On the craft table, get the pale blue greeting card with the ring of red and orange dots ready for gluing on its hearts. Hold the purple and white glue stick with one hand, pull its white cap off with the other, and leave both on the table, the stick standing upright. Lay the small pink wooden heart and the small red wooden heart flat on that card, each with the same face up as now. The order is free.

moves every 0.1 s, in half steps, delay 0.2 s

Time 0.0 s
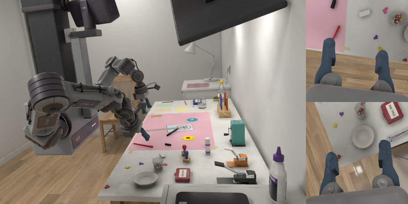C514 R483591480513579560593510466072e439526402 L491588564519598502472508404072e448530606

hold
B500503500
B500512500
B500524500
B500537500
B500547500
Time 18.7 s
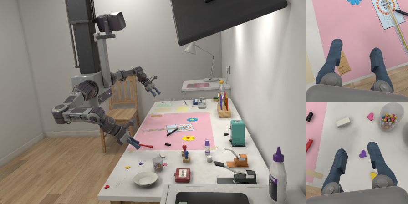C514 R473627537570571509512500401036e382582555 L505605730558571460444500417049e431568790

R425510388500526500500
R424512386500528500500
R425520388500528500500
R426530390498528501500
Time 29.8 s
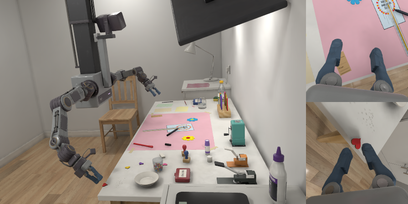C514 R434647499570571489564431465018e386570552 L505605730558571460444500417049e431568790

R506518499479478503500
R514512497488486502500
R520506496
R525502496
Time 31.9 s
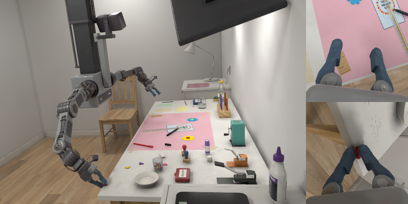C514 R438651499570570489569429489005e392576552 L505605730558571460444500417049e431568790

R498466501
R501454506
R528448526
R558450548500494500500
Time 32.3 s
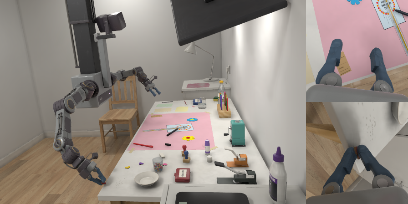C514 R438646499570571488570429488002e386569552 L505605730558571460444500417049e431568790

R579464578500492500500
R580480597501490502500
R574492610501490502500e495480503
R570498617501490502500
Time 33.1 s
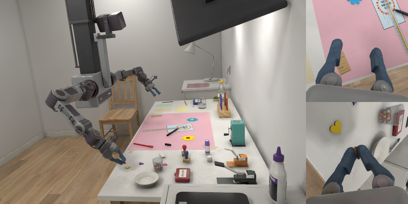C514 R462639530570571494571430495002e380561553 L505605730558571461444500417049e431568790

R563500620501492502500
R563500620500492500500
R561500621502490499500
R563500620502490499500
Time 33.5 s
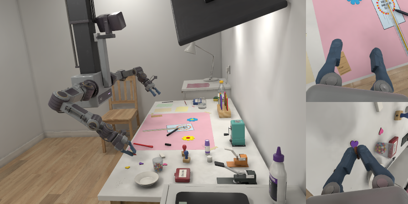C514 R473639552569572498572431499002e385564552 L505605730559571461444500417049e431568790

R563500620501490502500
R563498620501492502500
R561498621501492502500e584542504
R561500621500492500500e591548512
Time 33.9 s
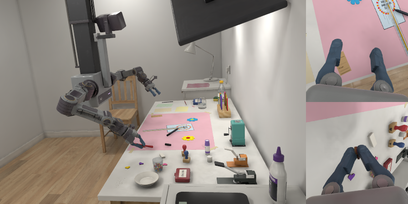C514 R484640573569572502572431502002e396570551 L505605730559571461444500417049e431568790

R561500621500490500500e596550521
R561500621500490500500
R563498620500492500500
R563498620500492500500
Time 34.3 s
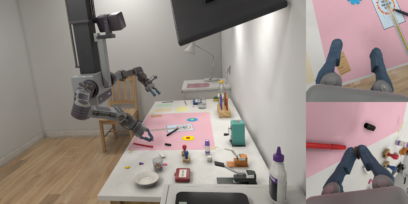C514 R495640594569572506572431507002e413579554 L505605730559571461444500417049e431568790

R561500621501492502500
R561500620501490502500e602530570
R561500620500490500500e596528580
R561498621500492500500e591524587
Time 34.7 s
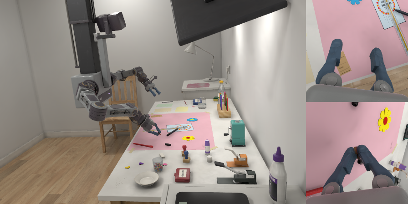C514 R506640615568573509572431510002e432584564 L505605730559571461444500417049e431568790

R561498621500492500500e586516595
R561498621500492500500e578510601
R561500620501490502500e569504606
R561500620501490502500e558504612 L500500500
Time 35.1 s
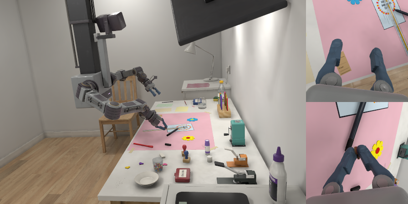C514 R517640636567573512572432514002e448588580 L505605730559571461444500417049e431568790

R560500618500492500500
R559504613500492500500
R552514599
R544524581500496500500
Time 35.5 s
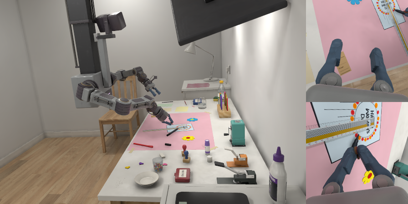C514 R528640657566574516572432518002e457588601 L505605730559571461444500417049e431568790

R532530560
R524532544
R515522524
hold
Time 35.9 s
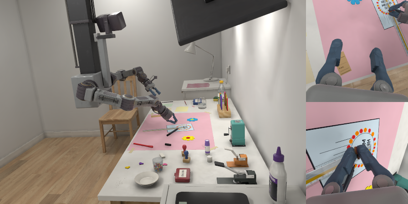C514 R534645670565574517572433519002e460588617 L505605730559571461444500417049e431568790

hold
hold
hold
hold
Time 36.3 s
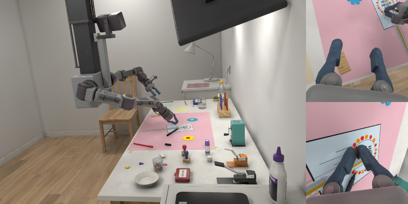C514 R535646671565574517571432519002e459588620 L505605730558571460444500417049e431568790

hold
R500502500
R501502502
R501502502
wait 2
R500506500
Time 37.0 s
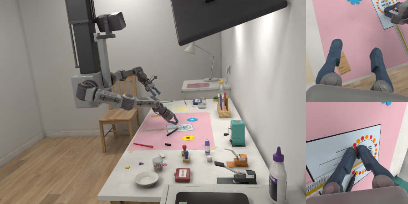C514 R535646671565574517571432519002e459588620 L505605730558571460444500417049e431568790

R498512501
R496516500
R496516500
R497512499
R500506500500500500510
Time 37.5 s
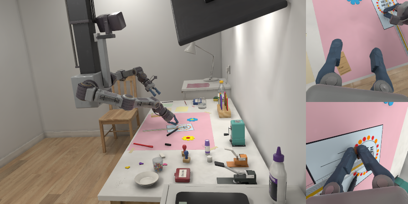C514 R535648671565574517571432519002e459589621 L505605730558571460444500417049e431568790

R502502499500500500506
hold
hold
hold
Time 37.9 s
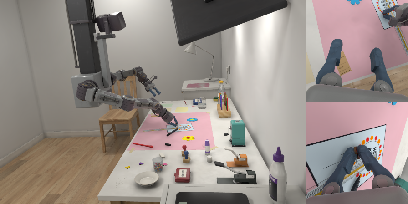C514 R535649671566574517571432519007e459589621 L505605730558571460444500417049e431568790

hold
R496504497
R496500497
R495496498
R492494498
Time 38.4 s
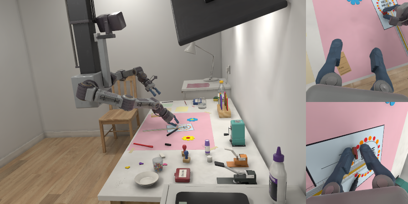C514 R535649671566573517571432519011e459589620 L506605730559571460444500417049e431568790

R489494497
R486496496
R484500495
R484502495
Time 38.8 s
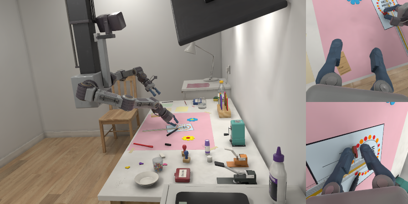C514 R534648671565574517571432519012e459589618 L505605730558571460444500417049e431568790

R485502497
R489500497
hold
R496494500
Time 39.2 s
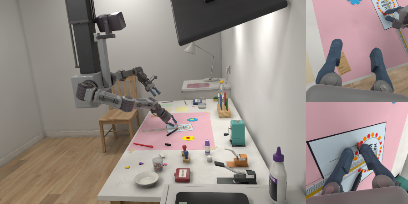C514 R531648670565574517571432519012e459590615 L505605730558571460444500417049e431568790

R495488498500500500524
R486478496
R478470494
R473466492
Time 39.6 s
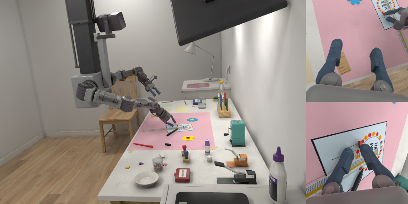C514 R530647670565574517571432519013e459589613 L505605730558571460444500417049e431568790

R473468492e497500470
R481478494
hold
hold
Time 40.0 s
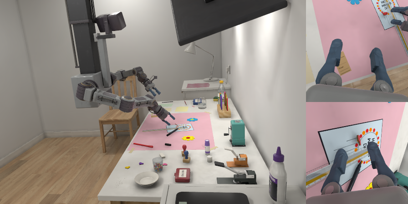C514 R525641669566574517571432519036e459589608 L505605730558571460444500417049e431568790

hold
R524506507499500503476
R548510513498500505500
R565514519498500505500
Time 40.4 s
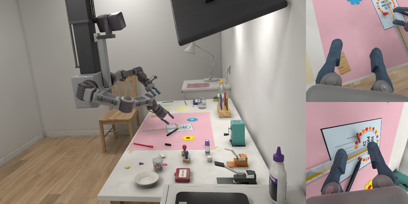C514 R525640668565574517571432519036e459589609 L505605730558571460444500417049e431568790

R565514519498500505500
R545518512
R523522505
R507526501
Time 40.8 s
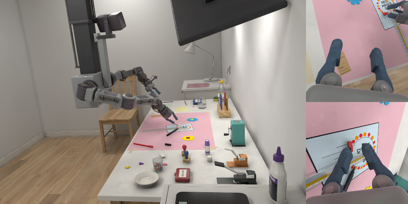C514 R535643671563576516574435520012e460586623 L506605730559571461444500417049e431568790

R500522500500500500500
R487500498
R475472496
R469454489
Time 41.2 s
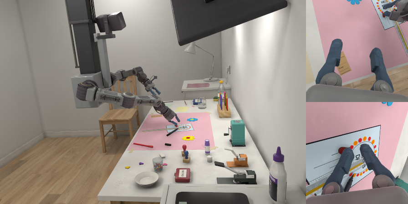C514 R537647672562577516574436520012e459587625 L505605730558571461444500417049e431568790

R471454488
R480470493
R490484499
hold
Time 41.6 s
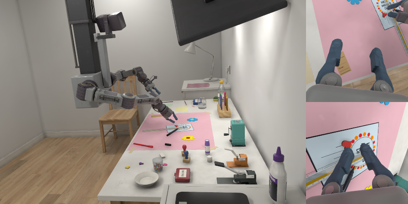C514 R532640670562576516574436520012e460585616 L505605730558571460444500417049e431568790

hold
hold
R493496479505514504518
R486490453510528506500
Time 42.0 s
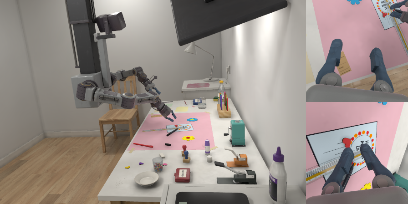C514 R531639670562577516574436520012e460585616 L505605730558571460444500417049e431568790

R478484418516544509500e487522439
R472484394520556512500
R470488382525570512500
R473490378526578511500
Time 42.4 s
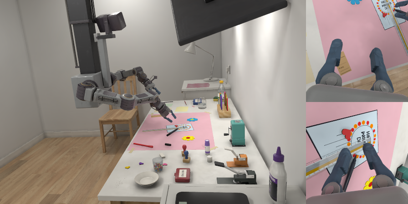C514 R528637661562578510578438502029e459588607 L505605730558571460444500417049e431568790

R473494376527584508500
R474496373527588504500
R474500368525588500500e481504453
R475500366524588498500e487484443
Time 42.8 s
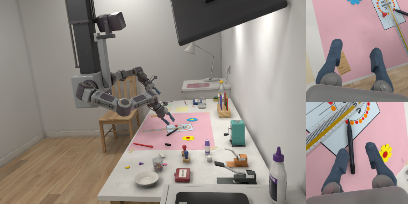C514 R523635640558581496572446457030e455592598 L505605730558571460444500417049e431568790

R474500364524588494500e489468442
R473500362523588492500e489454438
R473502362521586489500e487448439
R473500362519586485500e484448441
